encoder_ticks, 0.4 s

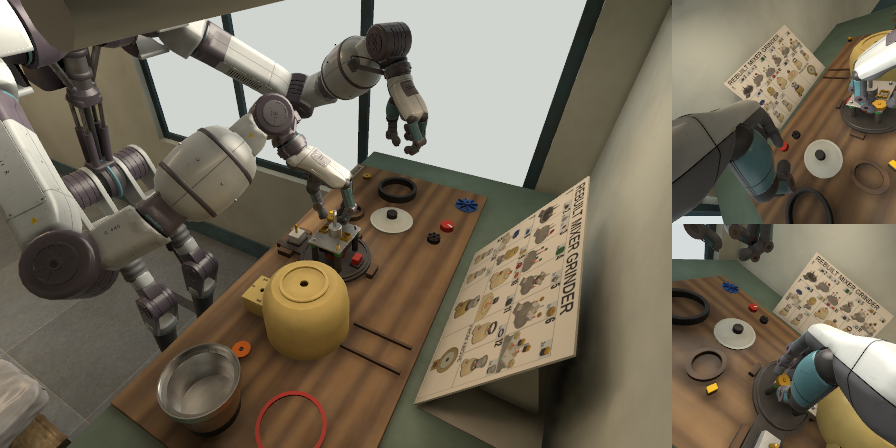R joints 64 19 -59 110 21 -94 55, 661 84 113, 1 0 -100, 99 14 1, 16, tips 17 41 152, 36 75 155, 8 80 155. L joints 53 39 -15 102 54 -87 -5, 740 304 195, 0 0 -100, -87 50 1, 13, tips 24 -35 133, 26 -82 136, 9 -55 92. Torso joints 518. Base. Camera 1026 -507 629, -40 67 -62, 87 50 -2
2779,2263,1382,3303,2283,974,2675,16,17,41,152,36,75,155,8,80,155,2653,2489,1877,3211,2666,1054,1988,13,24,-35,133,26,-82,136,9,-55,92,518,0,0,2048

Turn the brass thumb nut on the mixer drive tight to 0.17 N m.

2779,2264,1383,3303,2285,974,2673,28,19,33,152,35,83,154,8,85,155,2653,2489,1877,3211,2665,1054,1989,14,24,-34,133,26,-83,135,9,-55,93,518,0,0,2048
